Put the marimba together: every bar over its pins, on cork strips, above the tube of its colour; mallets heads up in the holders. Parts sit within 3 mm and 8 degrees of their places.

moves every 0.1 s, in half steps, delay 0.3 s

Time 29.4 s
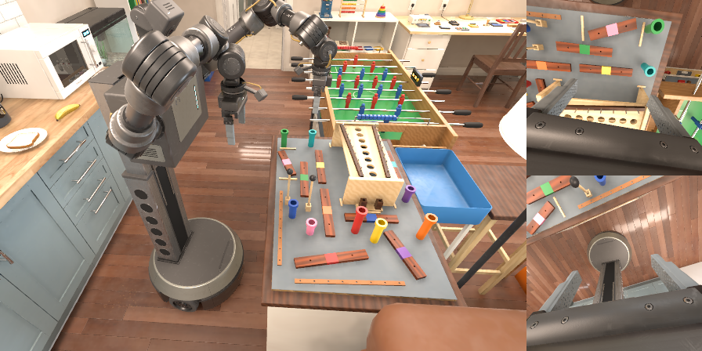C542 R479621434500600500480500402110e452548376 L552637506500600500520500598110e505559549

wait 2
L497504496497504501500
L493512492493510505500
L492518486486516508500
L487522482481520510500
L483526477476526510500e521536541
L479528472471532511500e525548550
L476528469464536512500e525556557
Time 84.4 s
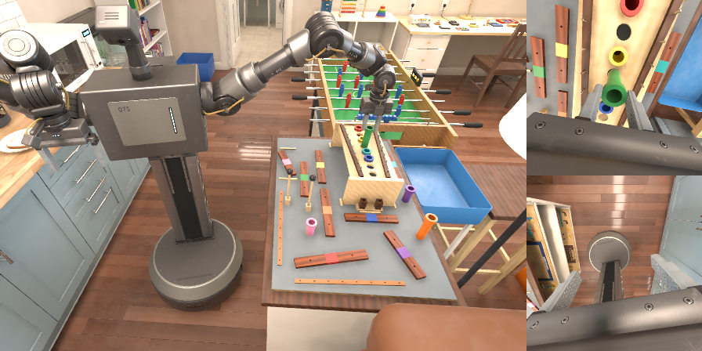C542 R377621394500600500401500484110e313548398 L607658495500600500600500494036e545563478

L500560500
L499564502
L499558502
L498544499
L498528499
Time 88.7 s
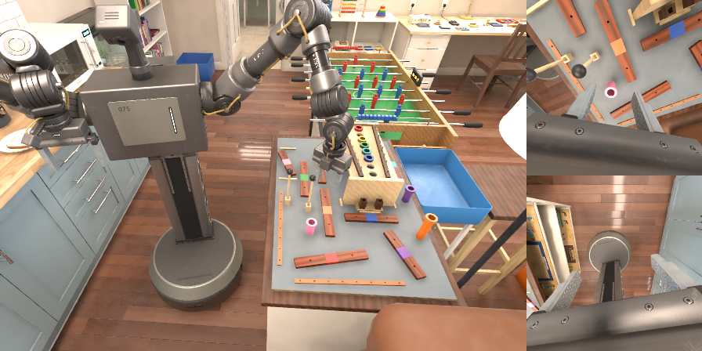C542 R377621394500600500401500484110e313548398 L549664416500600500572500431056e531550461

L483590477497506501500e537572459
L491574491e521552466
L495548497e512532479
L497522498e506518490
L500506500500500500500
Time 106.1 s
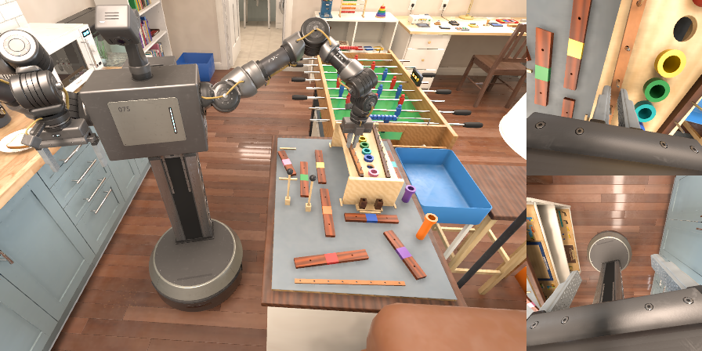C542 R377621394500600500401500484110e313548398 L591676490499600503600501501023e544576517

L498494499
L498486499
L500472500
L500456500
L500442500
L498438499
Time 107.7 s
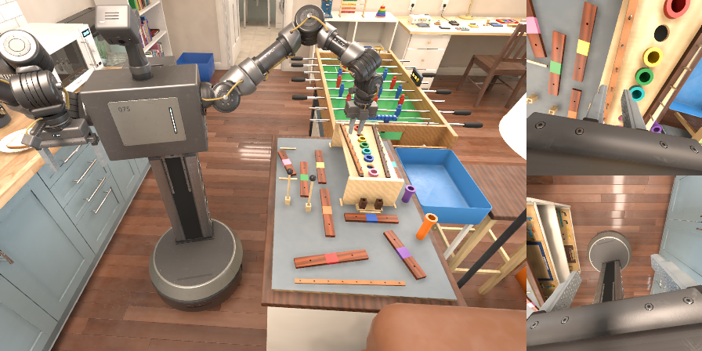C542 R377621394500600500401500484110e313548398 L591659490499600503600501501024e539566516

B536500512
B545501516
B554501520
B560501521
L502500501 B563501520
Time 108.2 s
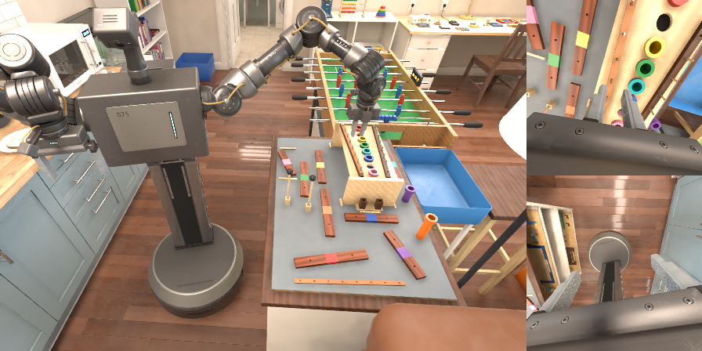C542 R383621379500600500402500480110e319548380 L593659483499600503600501504024e541566507

B564501522
B561501521
B557501520
B551501517
L498498503 B543501514
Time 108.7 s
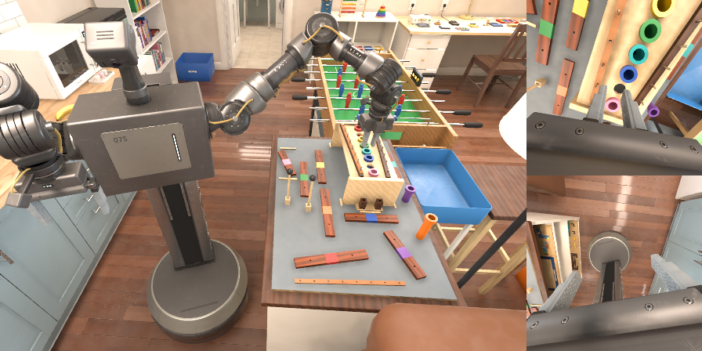C542 R397621348500600500404500473110e332548349 L600659466499600503599501512024e544566489

B531501510
B519500506
L497500505500500500500
hold
hold
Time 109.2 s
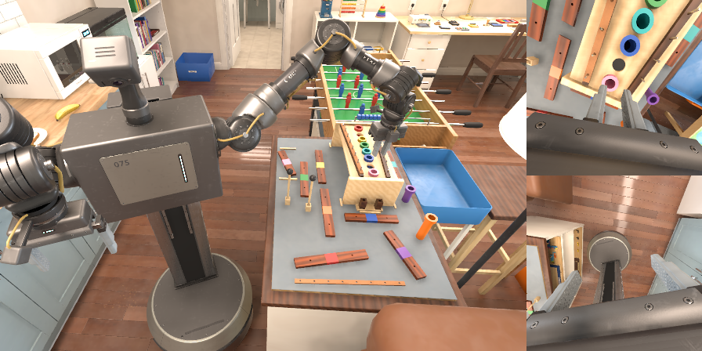C542 R410621324500600500405500468110e346548318 L605659454499600503598501517024e549566472

L499498502
hold
hold
hold
hold
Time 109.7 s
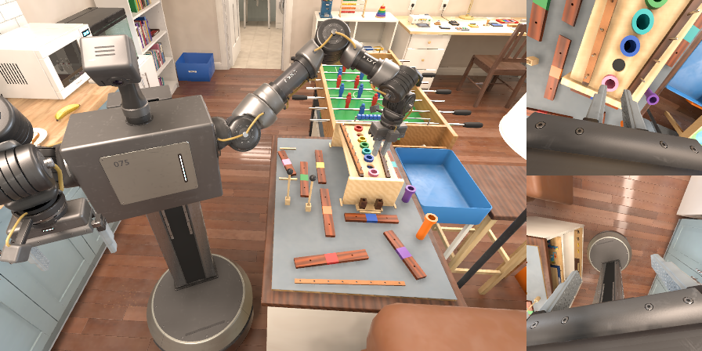C542 R409621325500600500405500468110e346548318 L605659455499600503599501517024e549566471

hold
hold
L501498498
L501488498
L503478499
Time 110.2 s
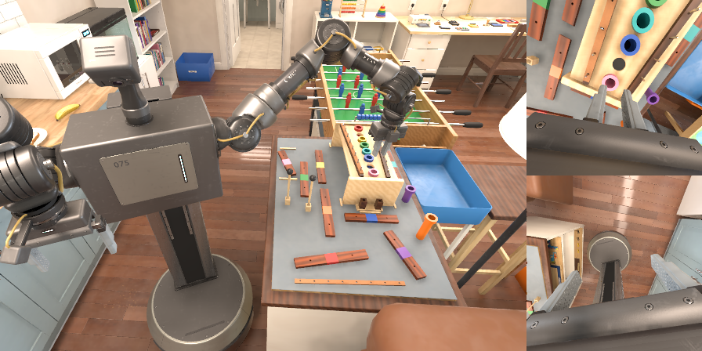C542 R409621325500600500405500468110e346548318 L605659455499600503599501517024e549566471

L524482495500504500500
L550498489498510499500
L577522481497514501500
L593538476497516501532
L601546474498518499500
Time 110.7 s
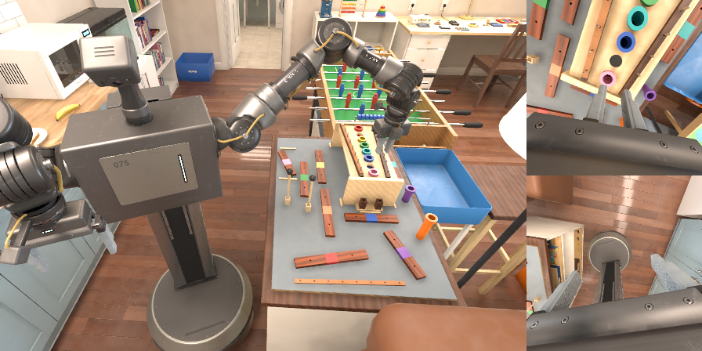C542 R409621325500600500405500468110e346548318 L610655453499600503599501514024e552566467

L596546476499518497500
L584550480497516496500
L574558482497514496500
L558570486498510499500e534576450
L542582491498508499500e526570466
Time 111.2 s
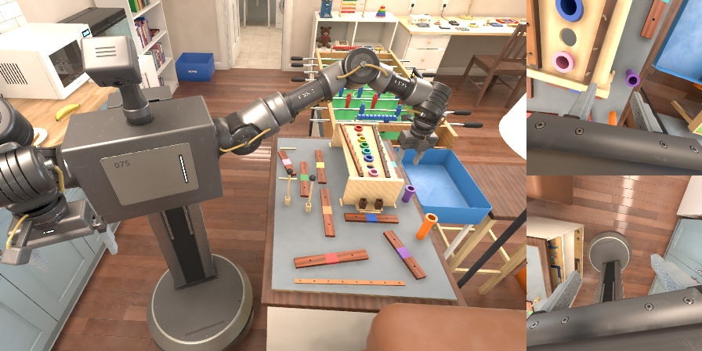C542 R410621325500600500405500468110e346548318 L631665447499600501600501501056e566578451

L524572495
L511550497
L503524499
L500508500
hold
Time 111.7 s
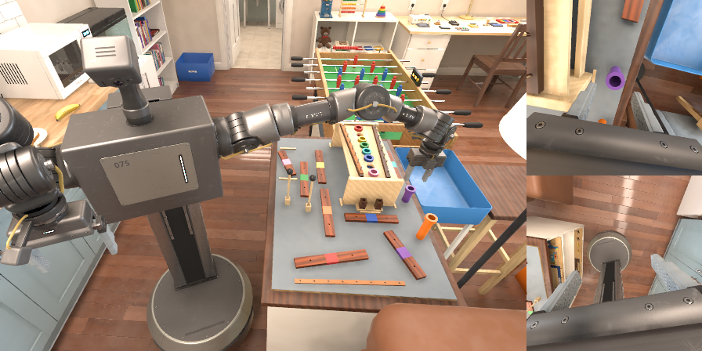C542 R410621325500600500405500468110e346548318 L643683445499600500600501493056e574596439

hold
hold
L500512500
L500526500
L499538502
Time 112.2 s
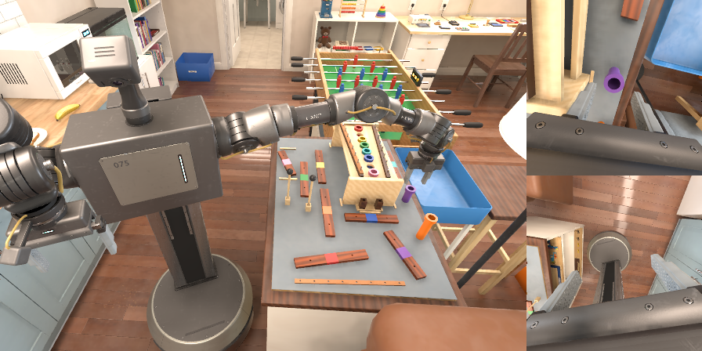C542 R410621325500600500405500468110e346548318 L643685445500600500600500494056e575599439

L499544502
L500538500
L500526500
hold
hold
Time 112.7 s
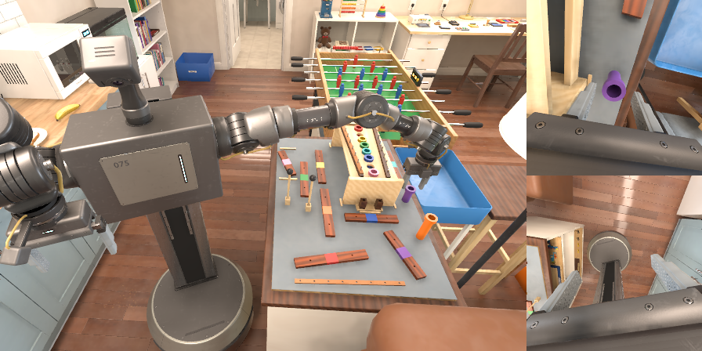C542 R410621325500600500405500468110e346548318 L643694445500600500600500494056e576604439

hold
L500500500500500500475
hold
hold
hold
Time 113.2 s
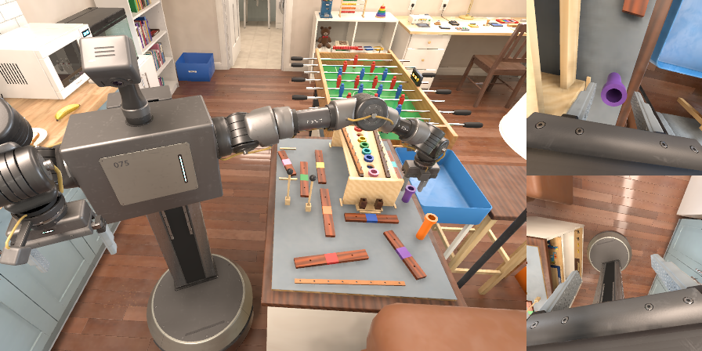C542 R409621325500600500405500468110e346548318 L643695445500600500600500494056e576605439

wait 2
L498492499500500500494
L498478499
L500454500
L500430500
L497406501
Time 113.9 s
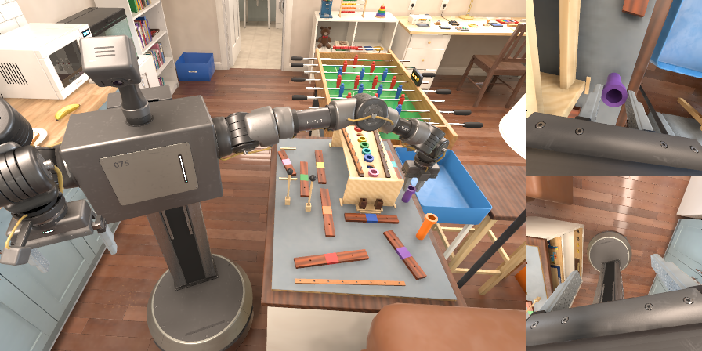C542 R410621325500600500405500468110e346548318 L643695445500600500600500494036e576605439

L493392501
L481386505
L462392515502500501500
L440406526
L421426536e440400567
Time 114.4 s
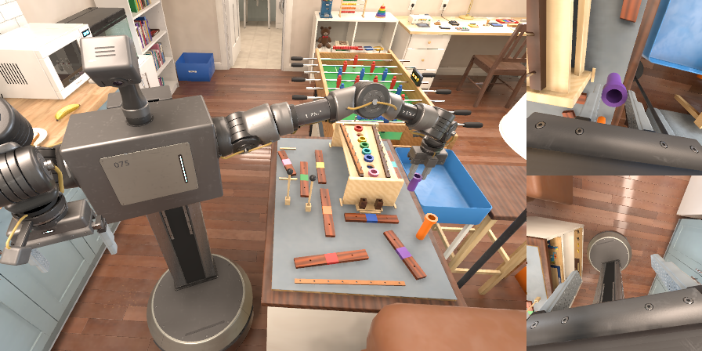C542 R410621325500600500405500468110e346548318 L642673445500600500600500494036e573589439

L407442540
L401450543
L398458544
L398470544
L414502535
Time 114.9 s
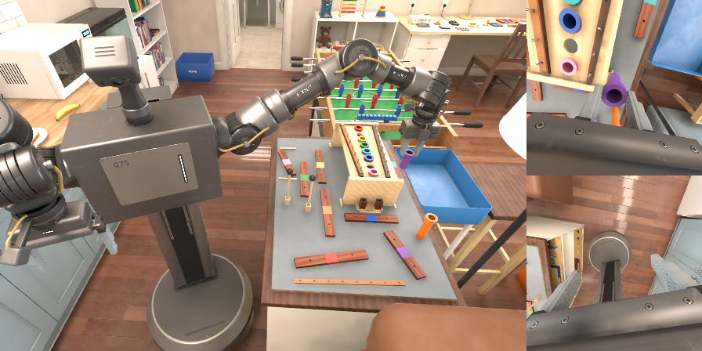C542 R409621325500600500405500468110e346548318 L627654452500600500600500493036e561569452

L447552521
L480578507
L498570499
L504542497
L500516500
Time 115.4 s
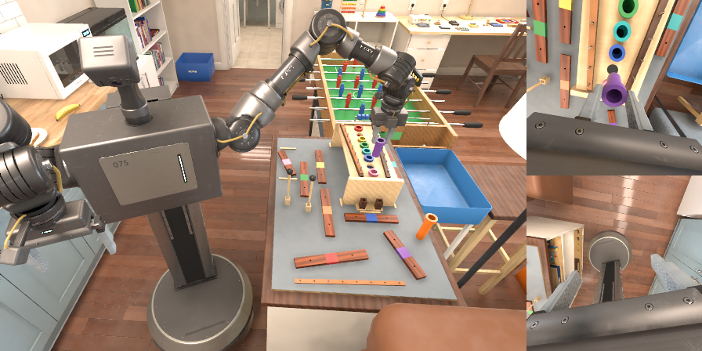C542 R409621325500600500405500468110e346548318 L604655462500600500600500494036e546563473

hold
hold
hold
hold
hold
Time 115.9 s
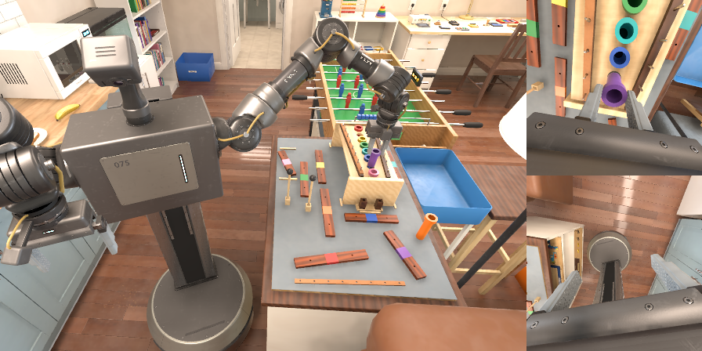C542 R409621325500600500405500468110e346548318 L605662462500600500600500494036e547566474

hold
L498500499
hold
L501500498
hold
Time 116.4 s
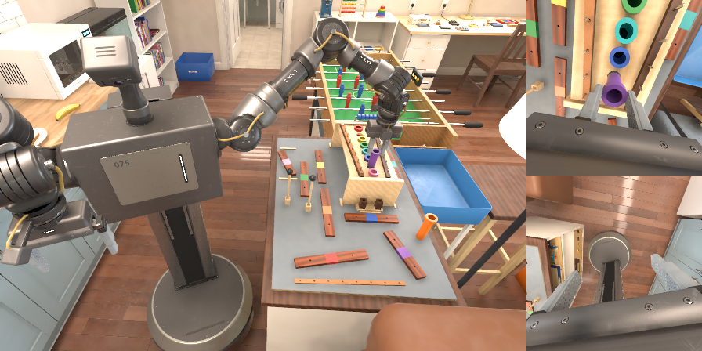C542 R410621325500600500405500468110e346548318 L605662462500600500600500494036e547566474

hold
L499506502
L499510502
L500514500
L500516500
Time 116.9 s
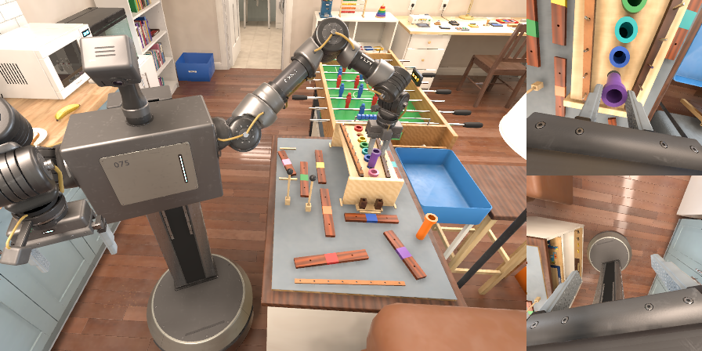C542 R410621325500600500405500468110e346548318 L605662461500600500600500494036e548566474

L500524500
L500536500
L500550500
L498556499
L499548502
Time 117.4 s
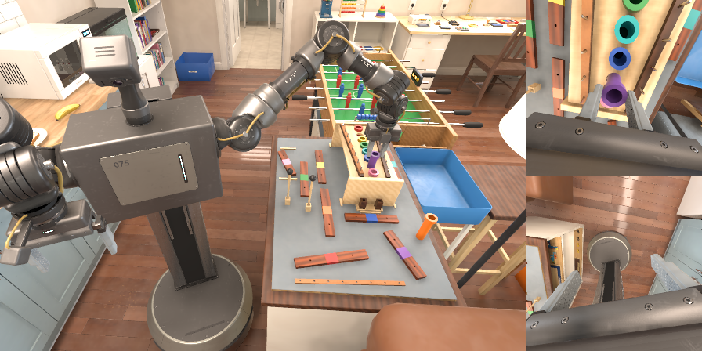C542 R409621325500600500405500468110e346548318 L605667462500600500600500494036e549569475

L497532501
L500514500
hold
L498500499
hold
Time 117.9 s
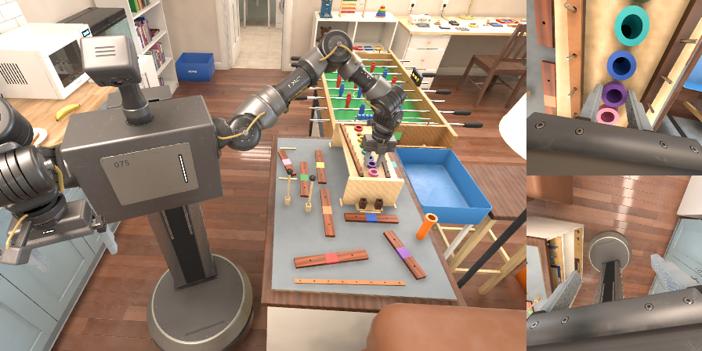C542 R410621325500600500405500468110e346548318 L605678462500600500600500494036e552575476

hold
hold
L500500500500500500511
hold
hold
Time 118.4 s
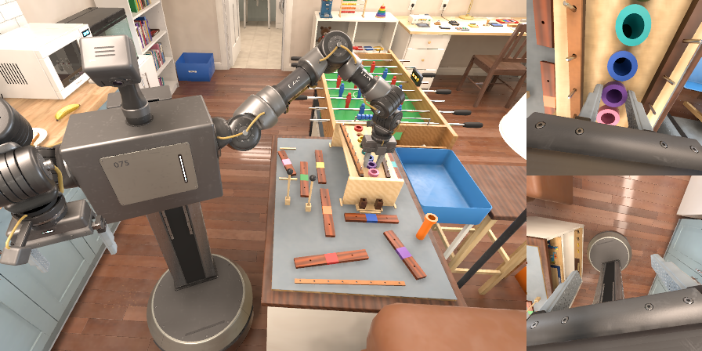C542 R409621325500600500405500468110e346548318 L605679462500600500600500493036e552575476

hold
L500498500
L500486500
L500468500500500500509
L500442500
L503424495
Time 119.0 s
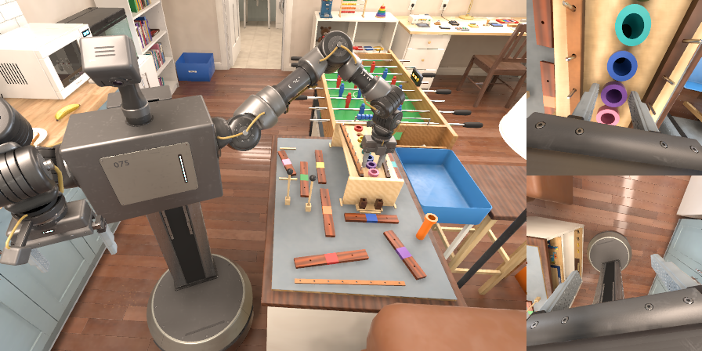C542 R409621325500600500405500468110e346548318 L605678462500600500600500493047e552575475

L517432466
L533456436
L550490414
L558514404
L559526402
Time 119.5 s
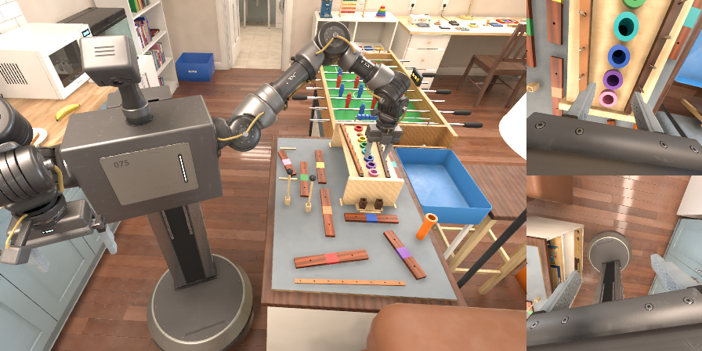C542 R409621325500600500405500468110e346548318 L606665459500600500600500494056e550568473

L557524401
L553522404
L553522404e542534404
L551522407e536534403
L552520410e530538400
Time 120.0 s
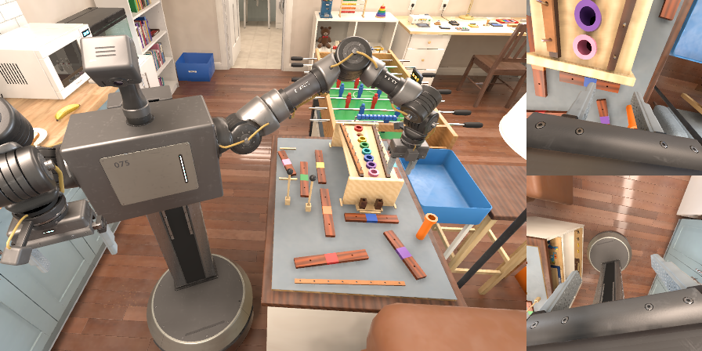C542 R410621325500600500405500468110e346548318 L621667433499600500600501494056e566577450

L550520414
L550520414
L541514427
L529510448
L516504472
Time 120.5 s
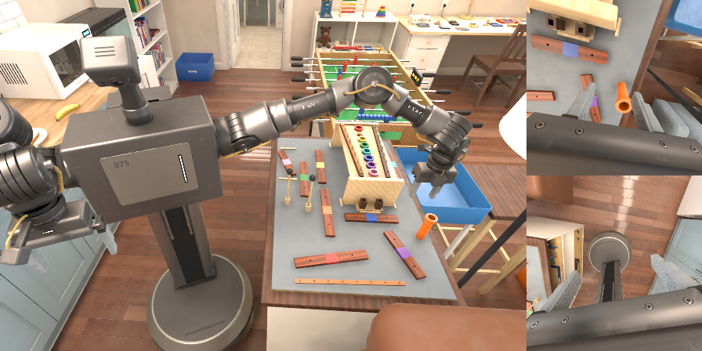C542 R410621325500600500405500468110e346548318 L633672412499600501600501494056e572584428

hold
L501498498
hold
hold
hold
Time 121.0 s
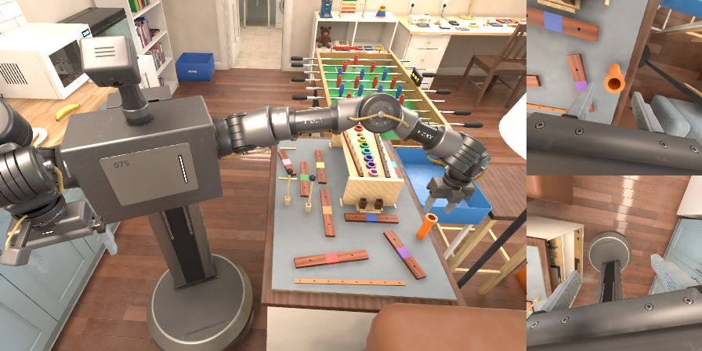C542 R410621325500600500405500468110e346548318 L639675400499600500600501494056e574591414

hold
L499498502
hold
hold
L498498499
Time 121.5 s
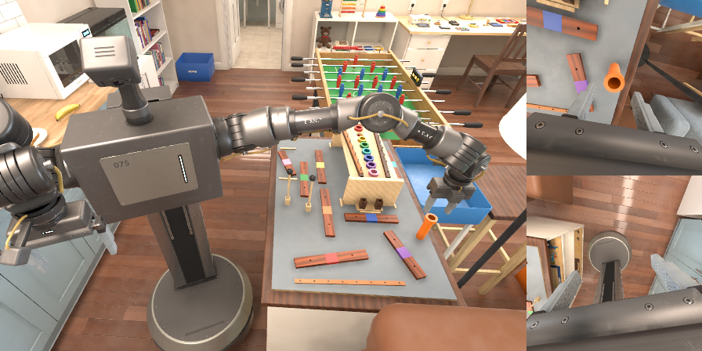C542 R409621325500600500405500468110e346548318 L639675400500600500600500494056e574591414

hold
hold
L499512502
L501526503
L501540503498500499500
L501544503
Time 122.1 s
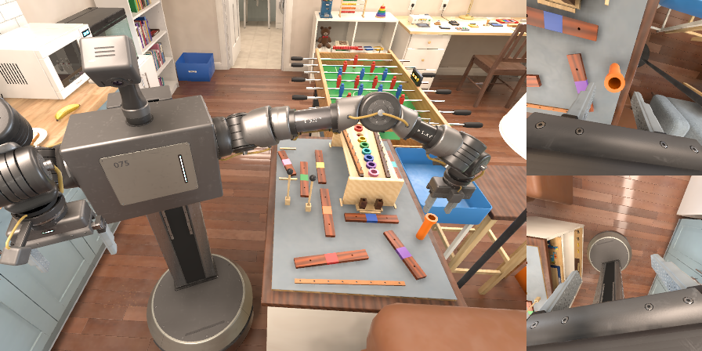C542 R409621325500600500405500468110e346548318 L639675400500600500600500494056e573591414

L499538502
L499524502
L500510500
hold
hold
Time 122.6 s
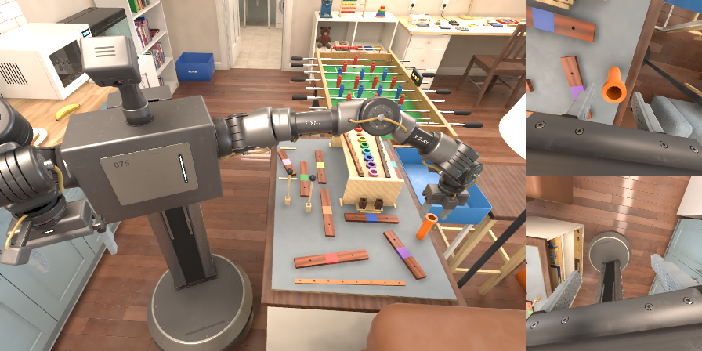C542 R410621325500600500405500468110e346548318 L639684401500600500600500493056e575596416

L500500500500500500475
hold
hold
hold
hold
hold
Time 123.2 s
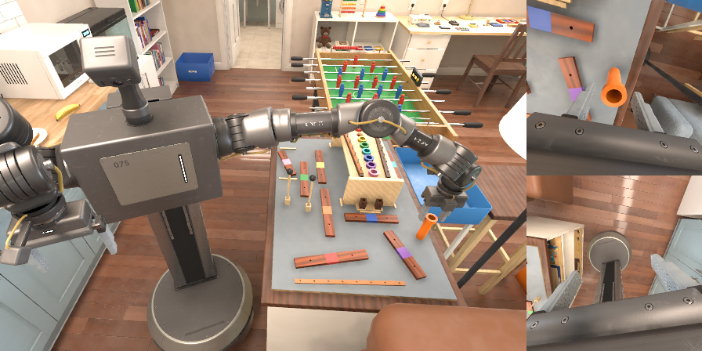C542 R409621325500600500405500468110e346548318 L639685401500600500600500493054e575597416

L498496499
L498486499500500500493
L500470500500500500504
L500446500
L499422502
L496404503
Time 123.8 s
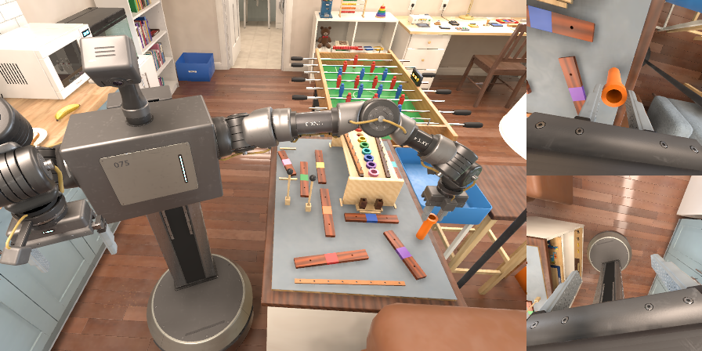C542 R410621325500600500405500468110e346548318 L639684401500600500600500493037e575596416

L494392510
L489398533
L482414561
L476440588
L472460604
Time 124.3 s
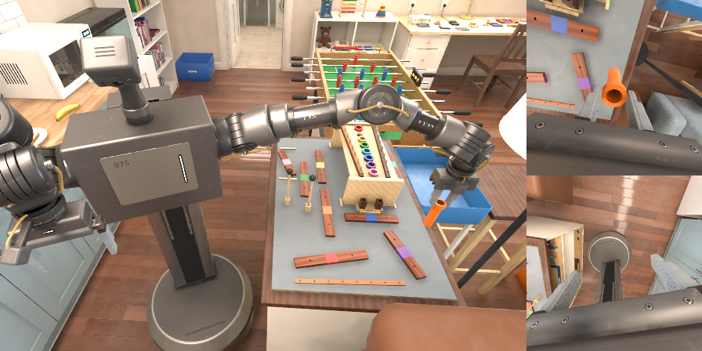C542 R409621325500600500405500468110e346548318 L639664401500600499600500493037e572585415

L469474609
L468476611
L469478609
L469478609
L468478611
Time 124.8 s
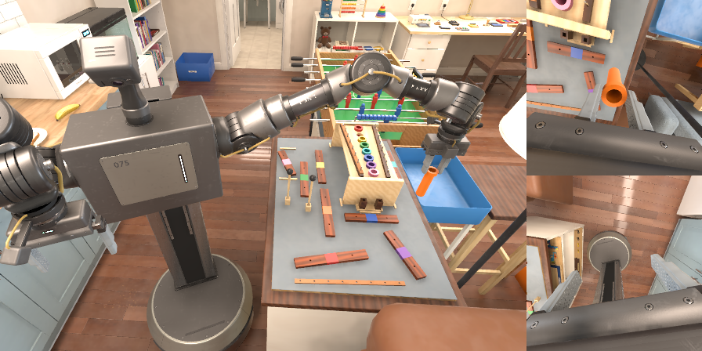C542 R410621325500600500405500468110e346548318 L633648426500600499600499494037e566571437

L469476609
L469476609
L469476609
L469476609
L470476607
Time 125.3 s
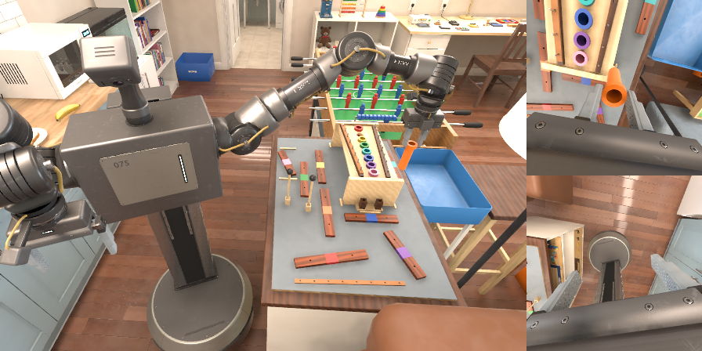C542 R409621325500600500405500468110e346548318 L625642454500600499600500493037e559567454

L470476607
L469476609
L470476607
L470476607
L470476607
